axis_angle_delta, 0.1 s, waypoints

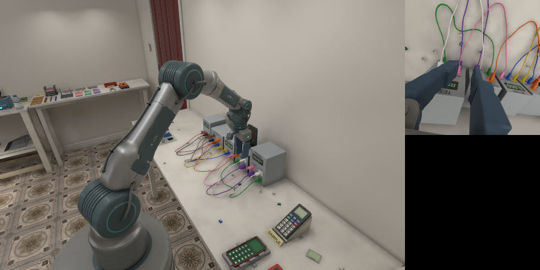R 648 229 164, 8 8 -99, 5 99 9, 29. Base. Camera 45 -533 776, 41 78 -47, 87 -49 -5

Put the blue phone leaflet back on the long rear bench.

position: -4.0 -9.2 3.0; rotation: 0.67 -0.73 -0.15 3.6
base: 0.1 0.0 -0.1
